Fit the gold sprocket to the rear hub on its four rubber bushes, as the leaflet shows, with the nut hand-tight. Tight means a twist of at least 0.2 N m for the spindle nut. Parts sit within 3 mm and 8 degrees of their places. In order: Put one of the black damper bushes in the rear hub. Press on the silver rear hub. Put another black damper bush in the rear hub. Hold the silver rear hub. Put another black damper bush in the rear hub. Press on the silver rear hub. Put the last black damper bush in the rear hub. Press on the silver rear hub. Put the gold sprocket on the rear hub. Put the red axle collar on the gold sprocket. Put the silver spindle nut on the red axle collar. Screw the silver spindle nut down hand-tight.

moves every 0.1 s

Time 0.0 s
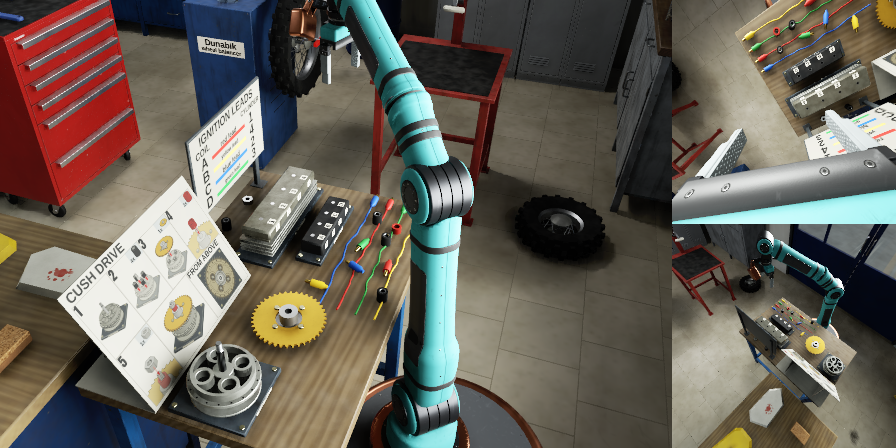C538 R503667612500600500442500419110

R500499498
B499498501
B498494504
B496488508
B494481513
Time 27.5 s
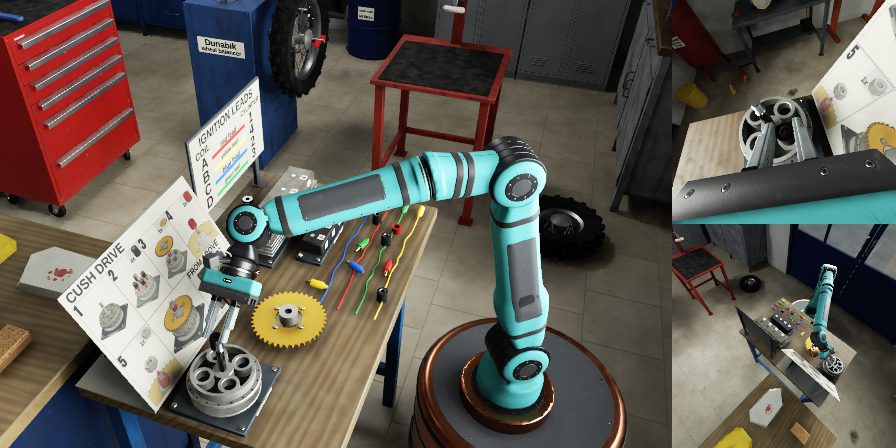C538 R441736456473564428406500535025

R500504498
hold
hold
R501499500
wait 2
R501502500
R501506500501500500500
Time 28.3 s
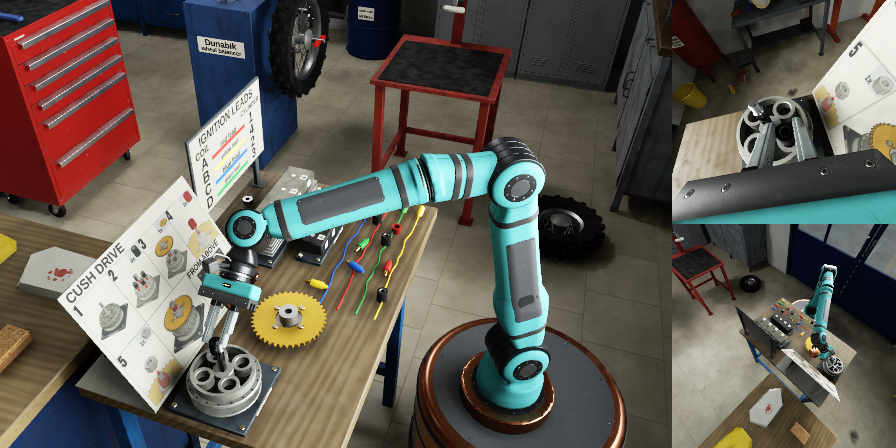C538 R441738456473564428406500535025

R501510500
R501511500
R501512500
R501511500
R501510500
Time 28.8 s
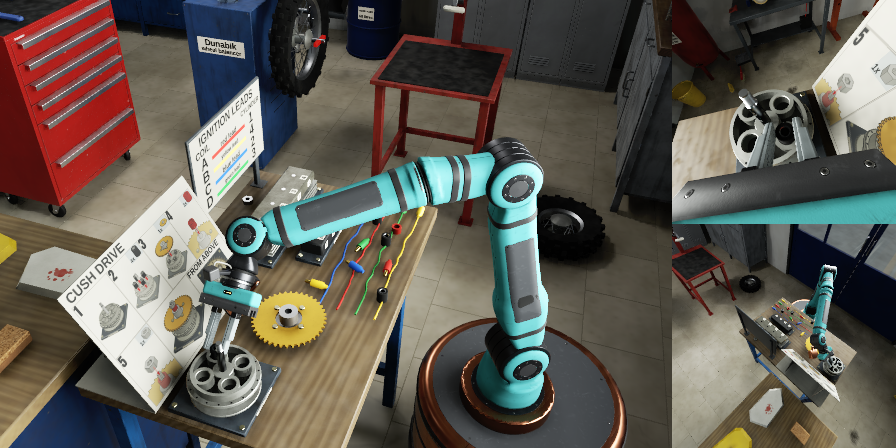C538 R441743456473565428406500535025

R501509500
hold
hold
hold
R501502500501500500510
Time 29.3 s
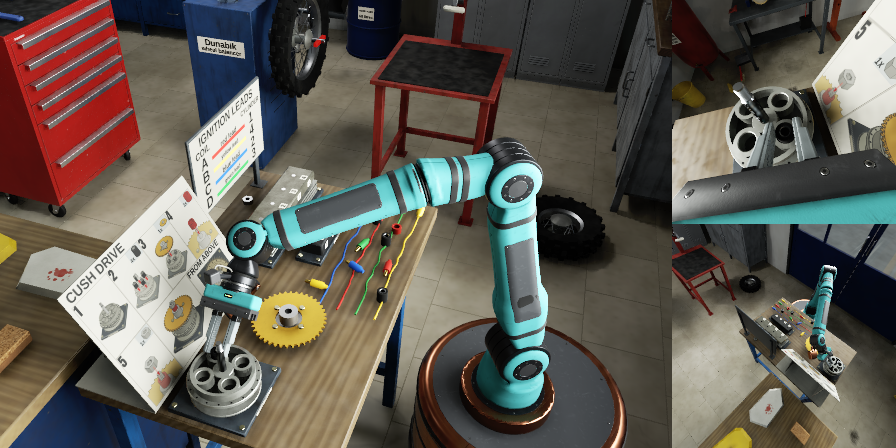C538 R441745456473564428406500535025

R501502500500500500507
R502502499
hold
R503498500502499499500
R505491502505496498500
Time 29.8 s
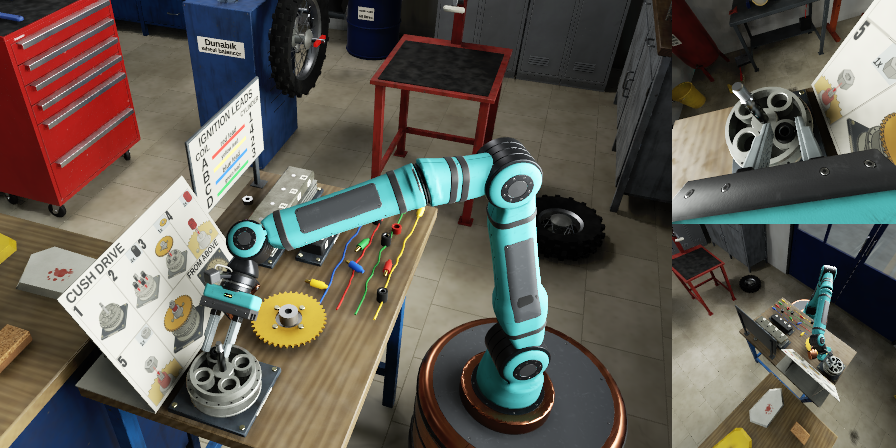C538 R440745456473564428406500535032

R511482508508492497500
R519473517512489497500
R527471527514486497500
R534474534516485497500
R538481539517483496500
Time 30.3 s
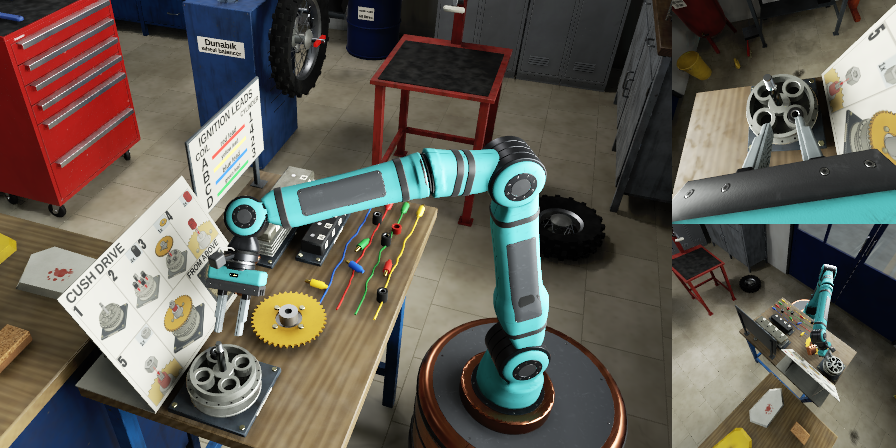C538 R448736464487576436402499520032

R541485541517483497500
R541489543518483498500
R541491544518483499500
R541493544518483500500
R541495544518483501500
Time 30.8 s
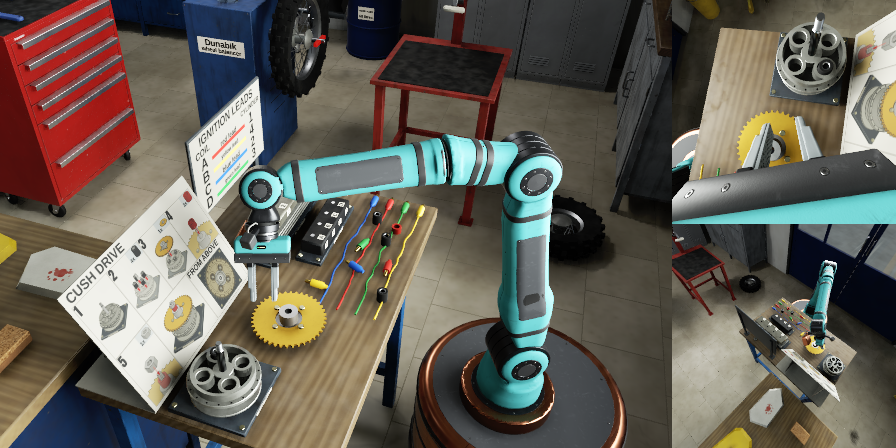C538 R465732483502590457400500495032

R541497544518483502500
R540498545518483502500
R540499545518483503500
R539500546517483504500
R539500545517483505514
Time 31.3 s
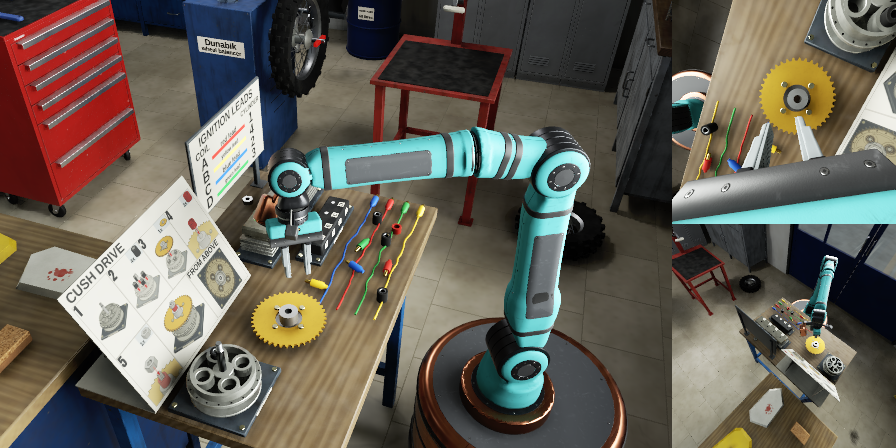C538 R482731502505598482405500470032

R539501545517483506500
R538502545517483507500
R538503545516483508500
R537503544516483509500
R536504544516483509500
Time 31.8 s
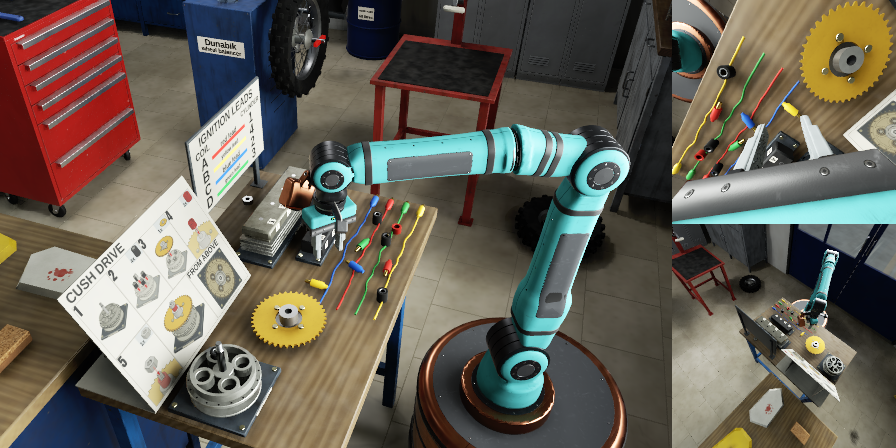C538 R496732520497600504414500449046

R536505543515483510500
R535506543514483511500
R536507543513483512500
R535508543513483513500
R535510542513484513500
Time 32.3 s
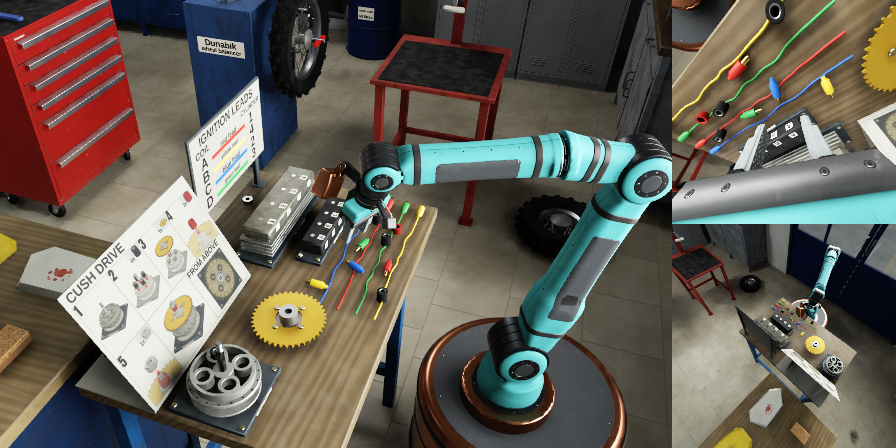C538 R512736541476594522431499427046

R534511541512484514500
R533513540511484514500
R533515539510483515500
R530519535510484515500
R527522530509485514500
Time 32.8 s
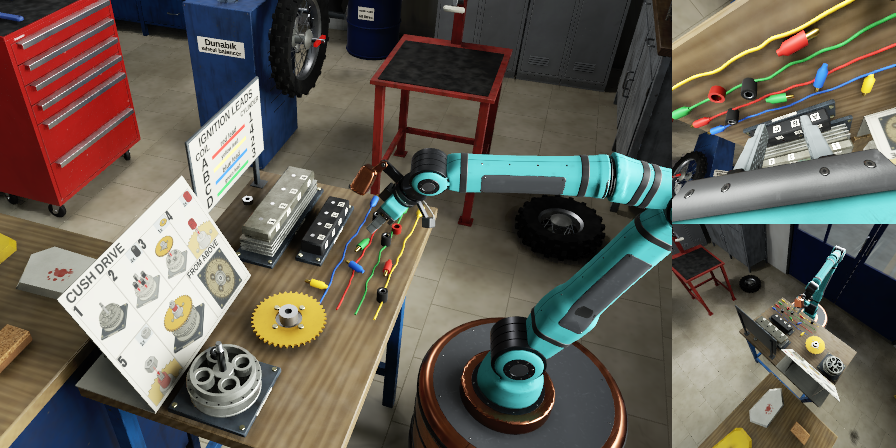C538 R526742558451583527451499413046

R520523523507487512500
R512520515505491509500
R506514508503494506500
hold
R501503502
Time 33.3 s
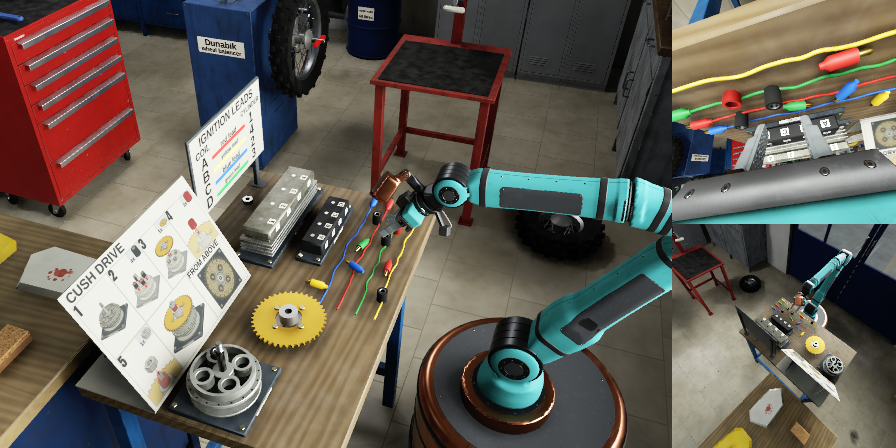C538 R531750564437574525464500407046

hold
hold
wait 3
R499500501
hold
hold
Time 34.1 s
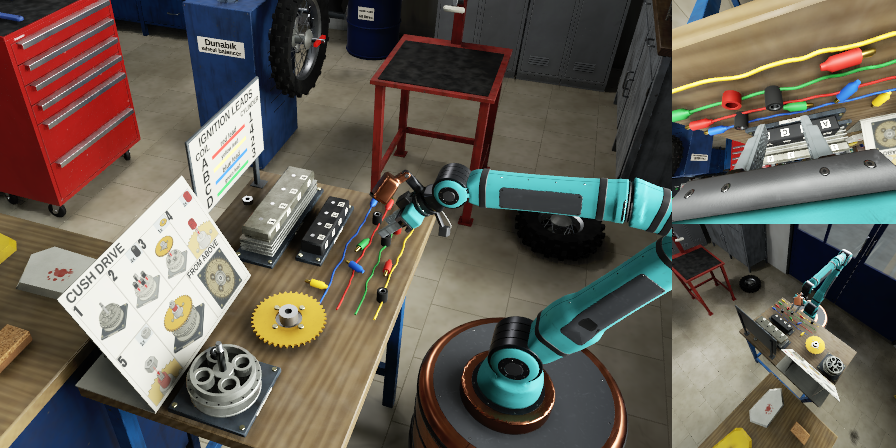C538 R531750564437574525464500407046

hold
hold
R500505504500500501500
R501510507
R501515507
R500516505
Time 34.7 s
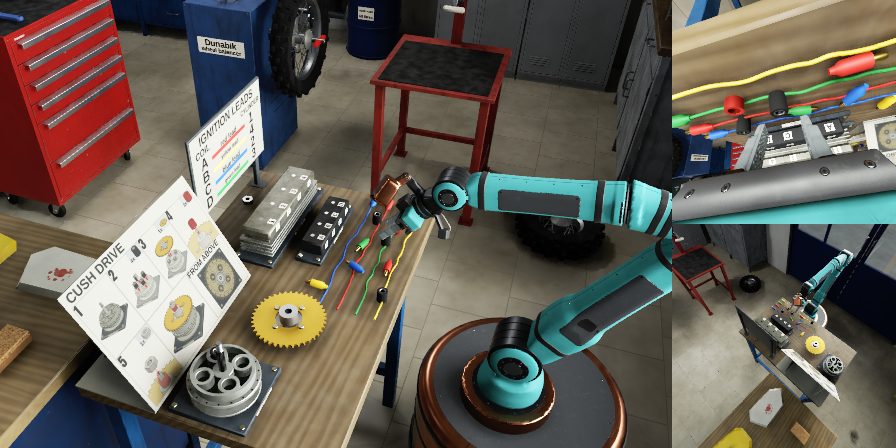C538 R531754566436573525464500407046

R500515503
R500512502
R501508501
hold
hold
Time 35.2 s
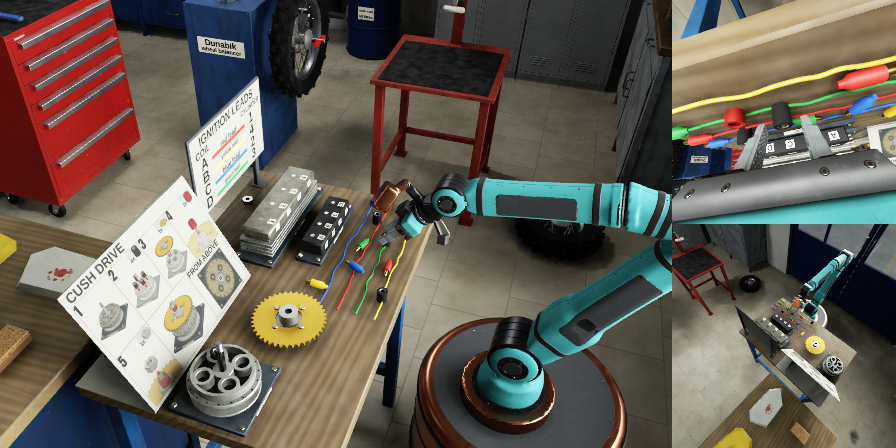C538 R531758567436573525464500407046

hold
R500499500500500500460
R500499500500500500460
R500500501500500500460
R500500501500500500475
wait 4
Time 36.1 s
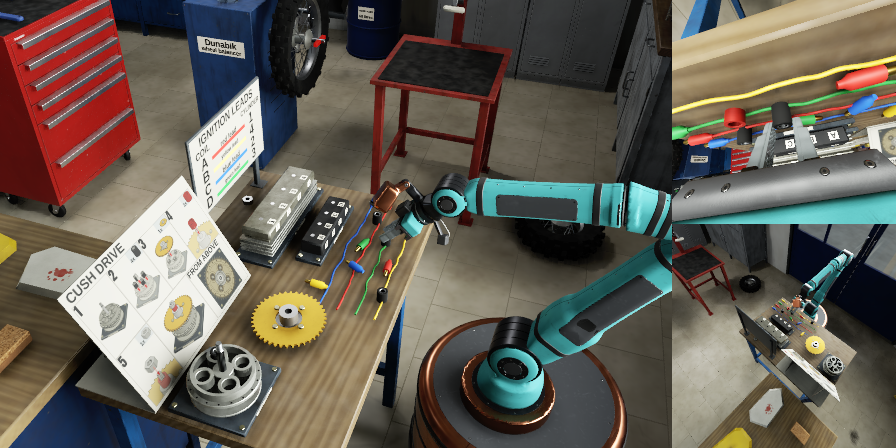C538 R531758567436573525464500407025

R497491497500499500500
R493482492500497500500
R485472481499495500500
R478469470499493500500
R470468459499492500500
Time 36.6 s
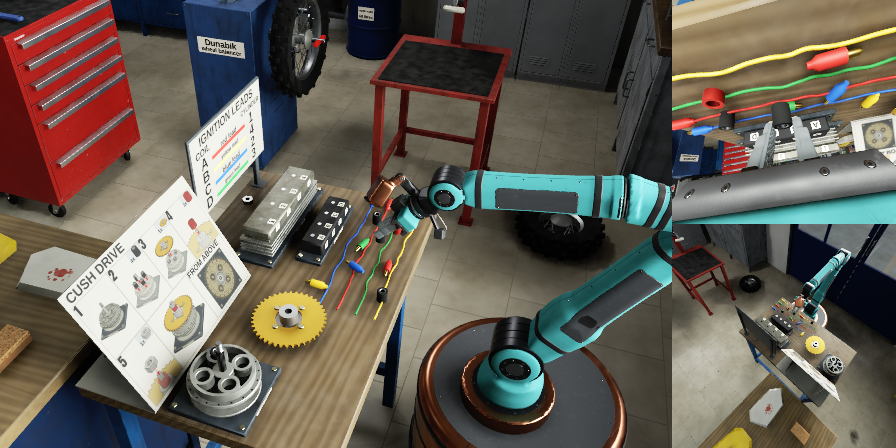C538 R526749559435573521469500405025

R466471452500491500500
R463475448500490500500
R462478446499490501500
R461481445499490501500
R461483445499490500500
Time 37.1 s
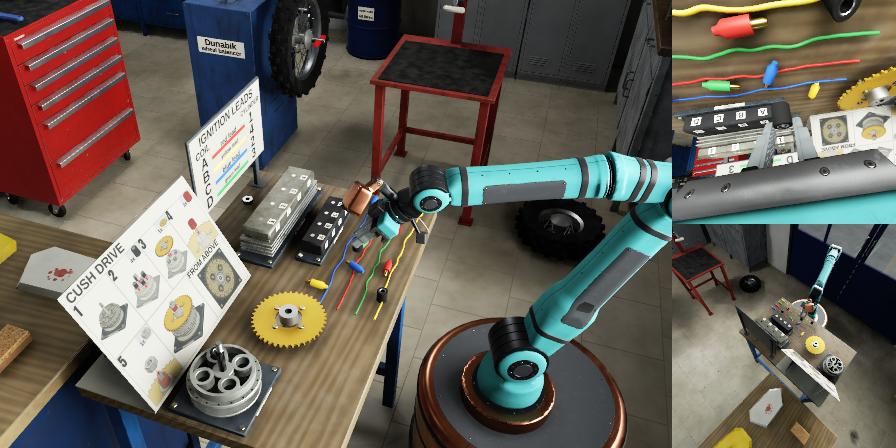C538 R510739537433573513482501402025

R461485445499490500500
R461485444499490500500
R461486444499490501500
R462488444499490500500
R462490444499490500500
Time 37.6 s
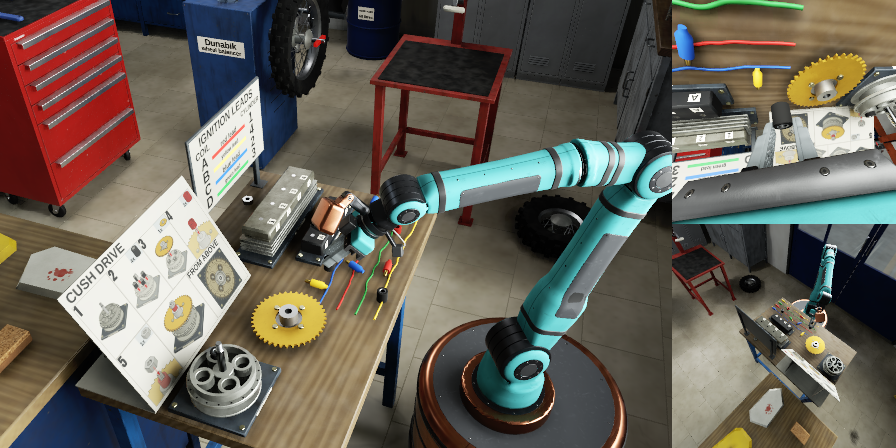C538 R493733512432573503496501400025

R461490443499490500500
R461491443499490501500
R461492444499490501500
R461494444500490501500
R461495444500490500500
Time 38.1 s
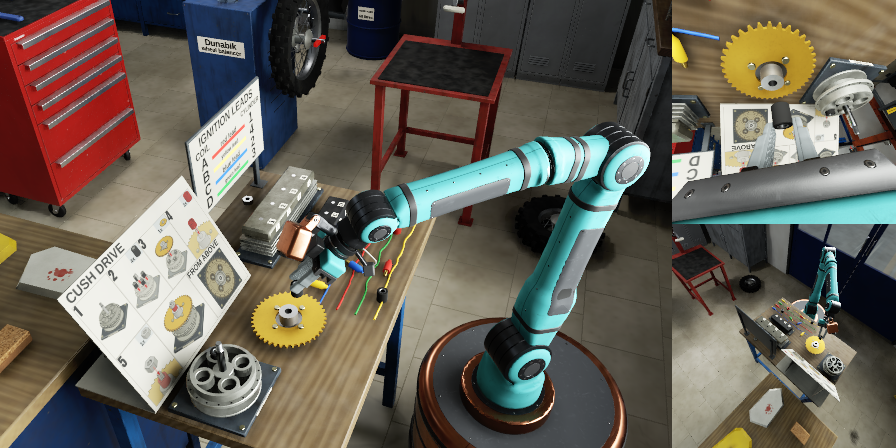C538 R476730488432573493511501401025

R461498443499491500500
R462500444499491500500
R462503444499490501500
R462506445500490501500
R465511450499491500500
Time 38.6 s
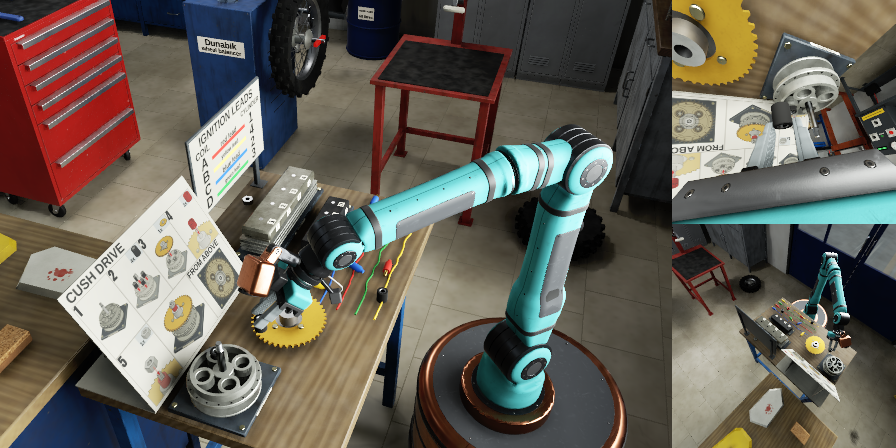C538 R460731463434573484524501403025

R470516456499492500500
R480518470499494500500
R489517483500496501500
R496511494500497501500
R500506498
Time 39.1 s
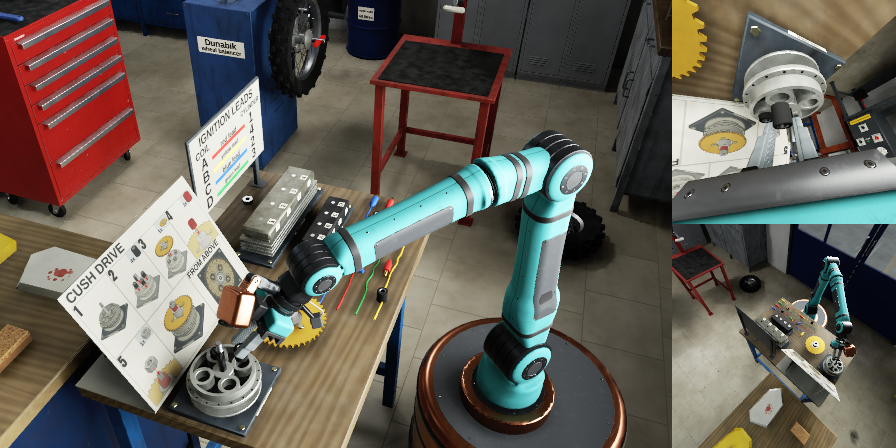C538 R453738453435573479532500405025

hold
R501500500
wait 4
R501498500
hold
hold
R502501500
R502505500
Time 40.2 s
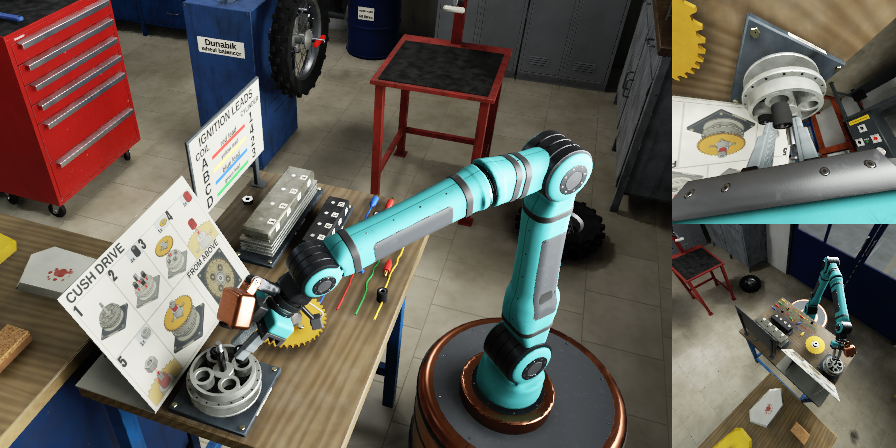C538 R453738452435573478532500405025

R502508500
R501510500
R501511501
R501512501
R501511501
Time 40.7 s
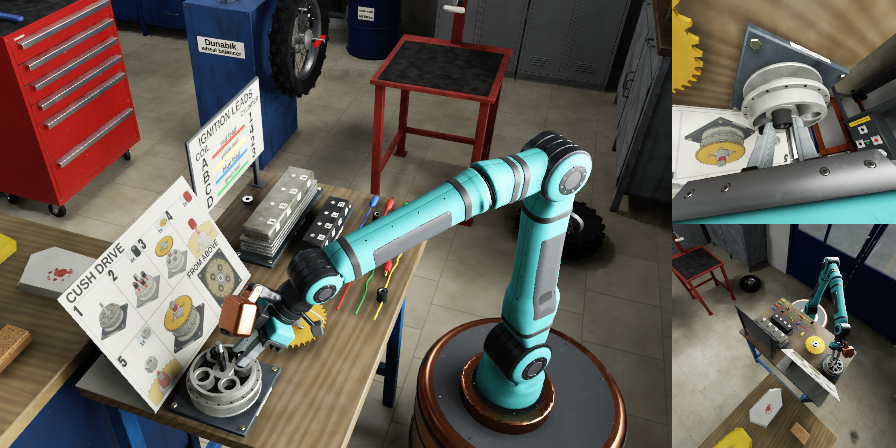C538 R453743452435573478532500405025

R501509500
hold
hold
hold
R501501501500500499510
R501501501500500499507
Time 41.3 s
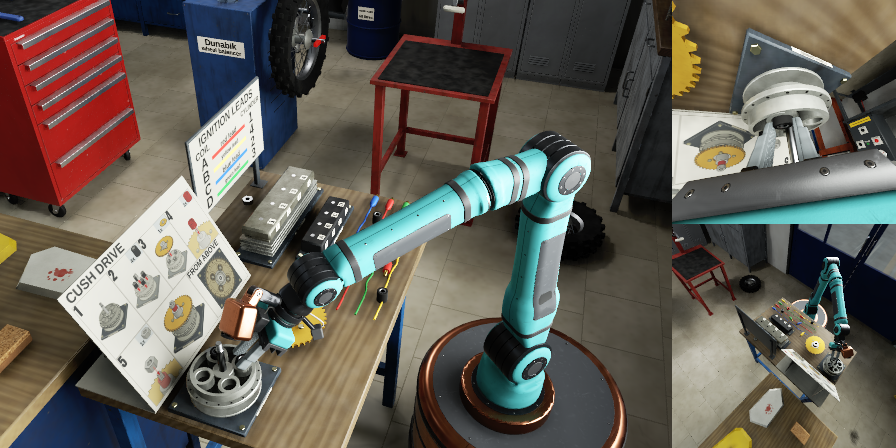C538 R453745452435573478532500405025

hold
hold
hold
R501500500
R502495502500501500500
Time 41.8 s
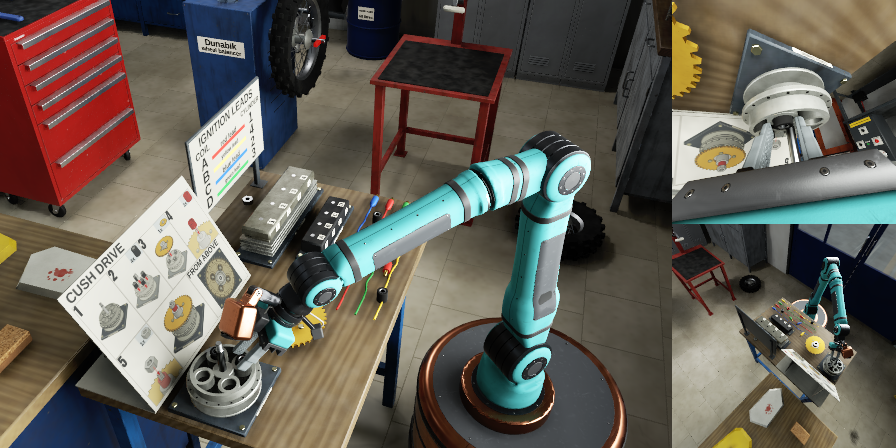C538 R453745453436573478532500405032

R504485505500502500500
R509474514500504500500
R516466528500506500500
R523467541500508500500
R529471552500509500500
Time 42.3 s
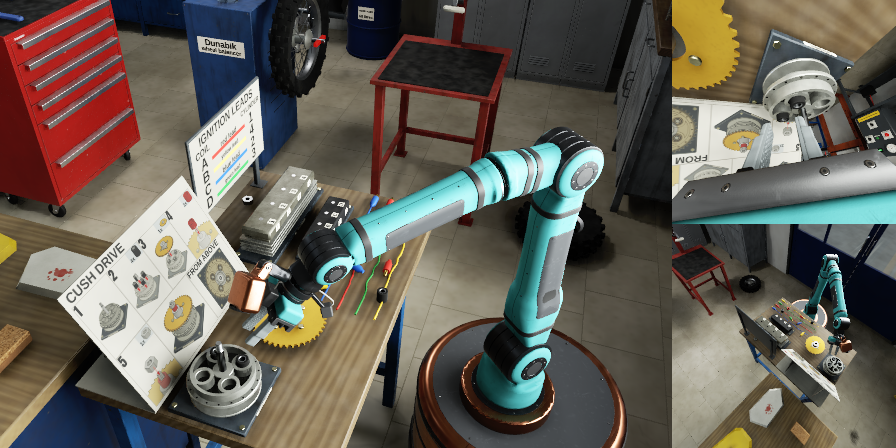C538 R458735463434573483524500403032

R532477558500509500500
R533483561500509500500
R534488562500509500500
R534491562501510500500
R535493562501510500500
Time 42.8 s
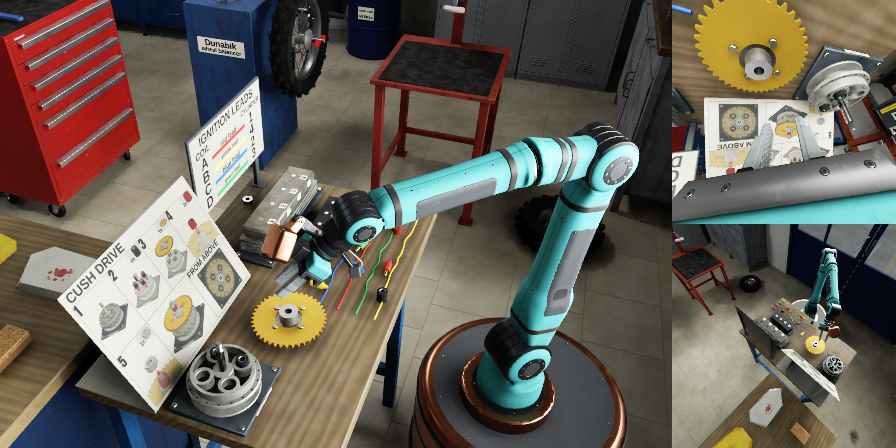C538 R472728489432573492511499401032

R535496563501510500500
R535497563500509500500
R535499564501509500500
R535500563501510500514
R535502563501510500500
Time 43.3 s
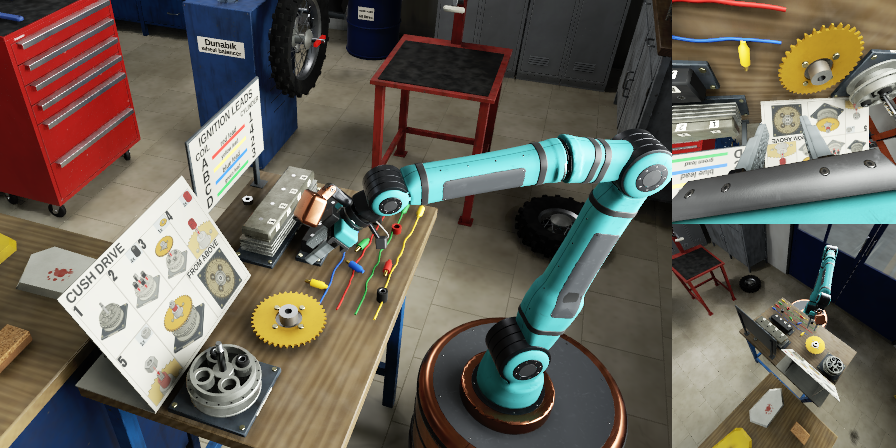C538 R487728516431573501497499400046

R535504563501510500500
R536505563501509500500
R536506563501510500500
R536507563500510500500
R535508563501510500500
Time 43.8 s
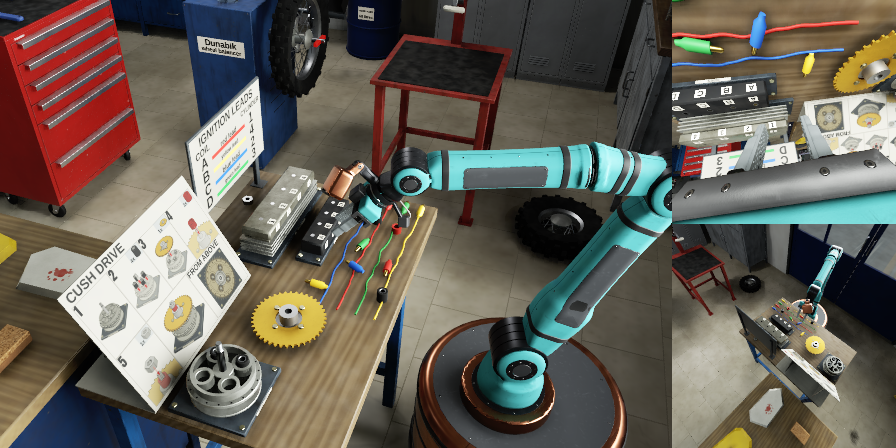C538 R502731543432573511484499401046

R535510563501509500500
R535512563501509500500
R535515563501510499500
R534517562501510499500
R534520561501510499500
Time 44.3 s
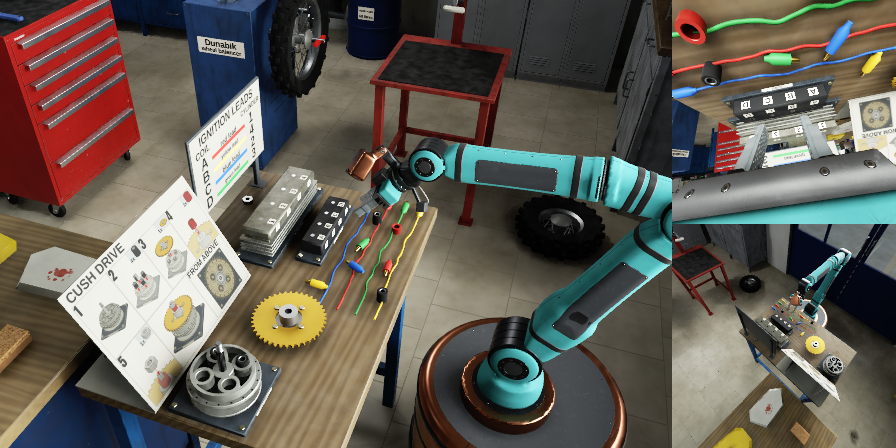C538 R516736570434573520471499404046

R532524557501510500500
R529528552501509500500
R522528540501508500500
R514526527
R507519514500504500500
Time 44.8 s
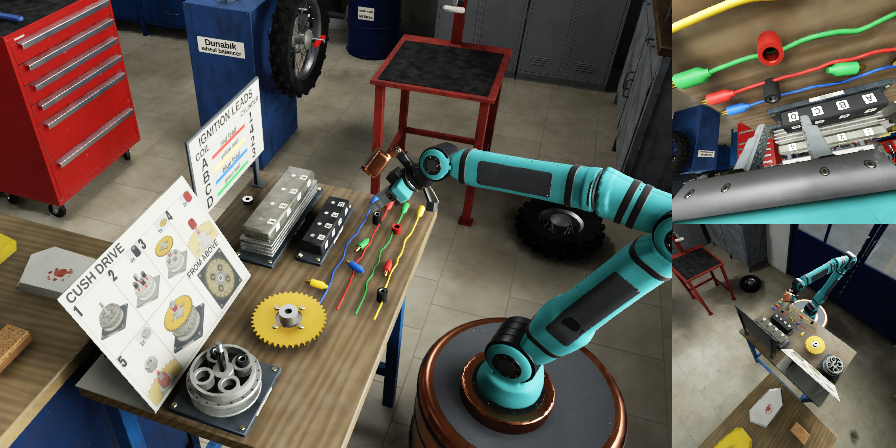C538 R526748588436572527461499408046

R503511506
R502504503
hold
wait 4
R500500501
hold
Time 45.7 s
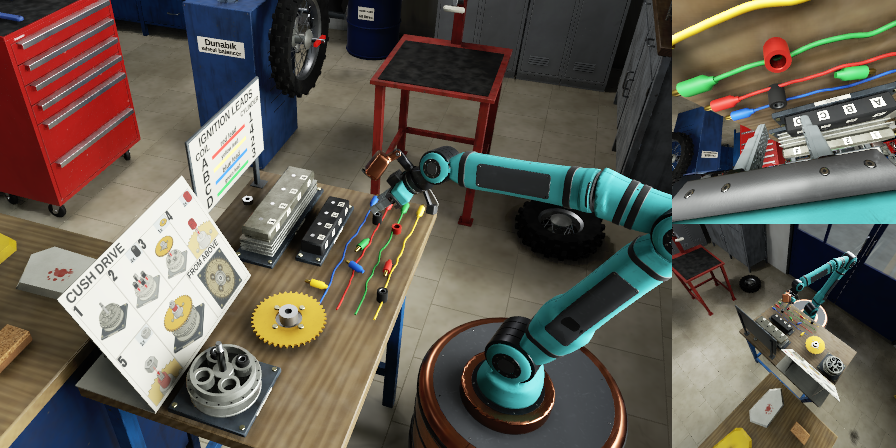C538 R527750589437572528459499409046

hold
R500509501
R500517502501500499500
R500522503
R501519502
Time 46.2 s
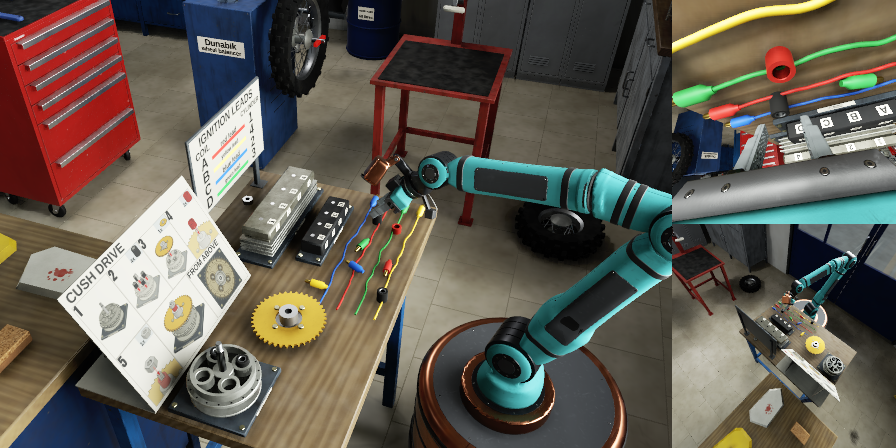C538 R526754589437573528459501409046

R501512501
R501506500
hold
hold
R501499501500500500460
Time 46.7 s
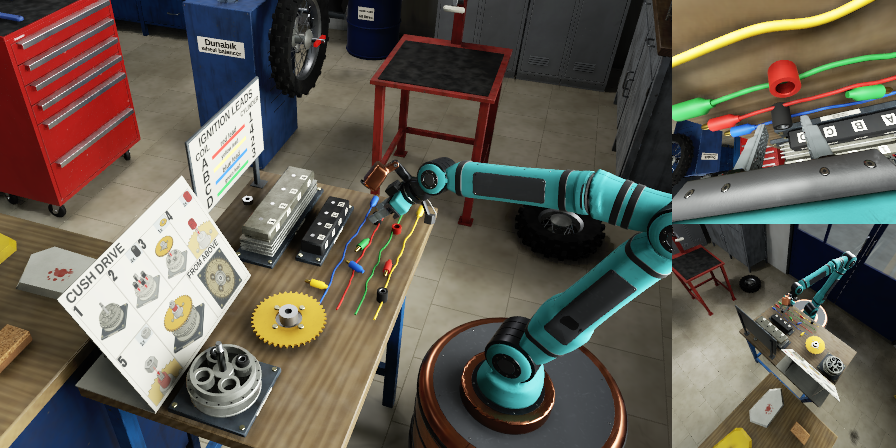C538 R526758589437573529459501409046

R501499501500500500460
R501499501500500501460
R500499500499500501475
hold
R500499500500500500500
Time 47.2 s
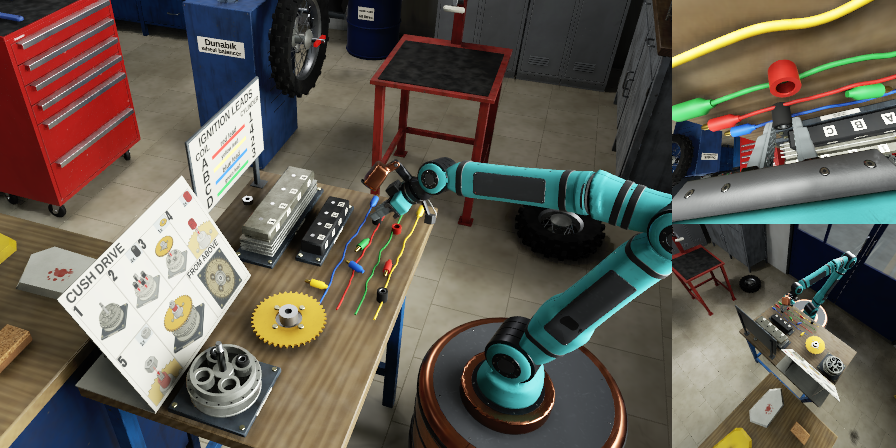C538 R526758589437572528459500409024

R501500501
hold
hold
hold
R500491496500499500500
R499481490500497500500
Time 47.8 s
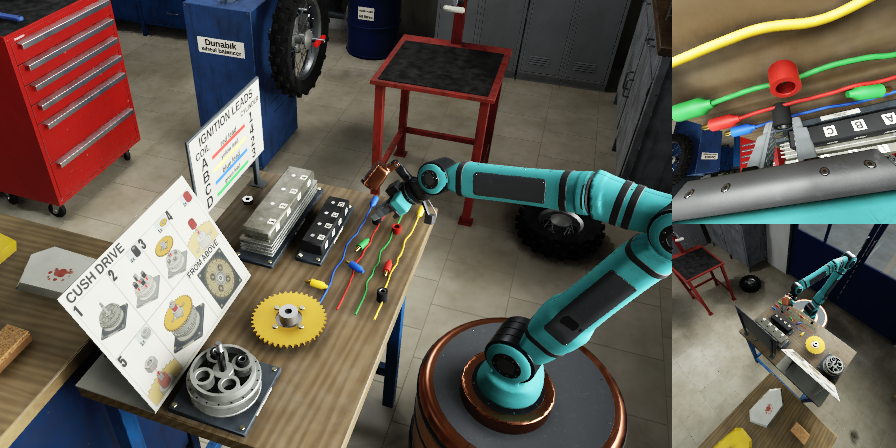C538 R526758589437572528459500409024

R498471476500495500500
R496467463499494500500
R493468450499493500500
R491469443499492500500
R489473439500492500500
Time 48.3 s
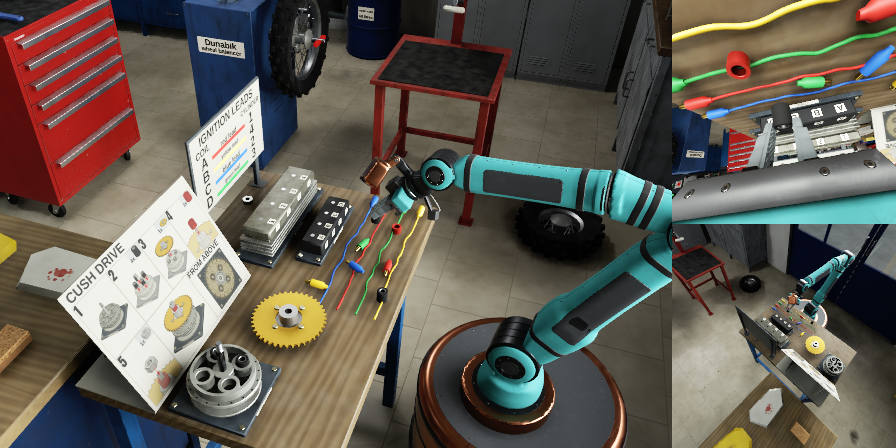C538 R524745573435573523467501406024

R487474438500492500500
R486477438499492501500
R484479438499491501500
R482481438499491500500
R480482437499491500500
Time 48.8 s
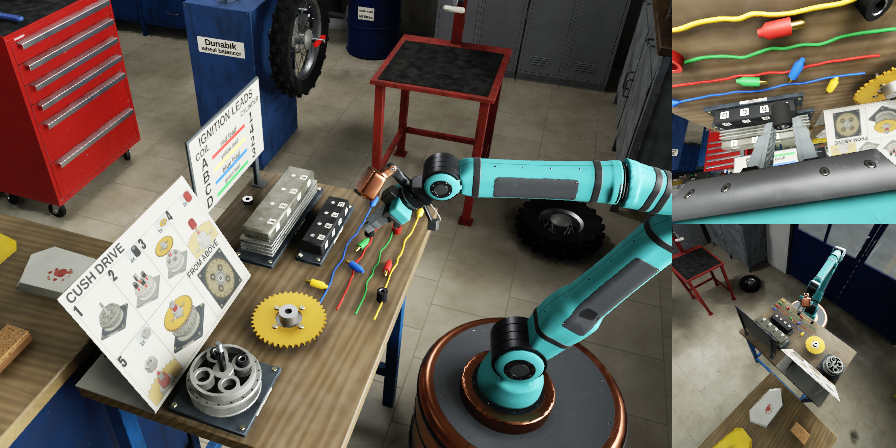C538 R518735546433572516478501402024

R478483437499491500500
R476484436498491500500
R475485436499492500500
R473486437499492500500
R471486438499492500500
